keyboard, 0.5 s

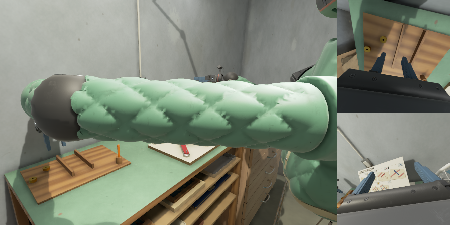R 202 163 1365, -92 7 40, 40 23 89, 110. L -451 351 747, 1 100 0, 70 -1 71, 44. Camera 1345, 0 28 96, 100 0 0

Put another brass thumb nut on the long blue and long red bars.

R> a1 L> a37 f36 s13 q3
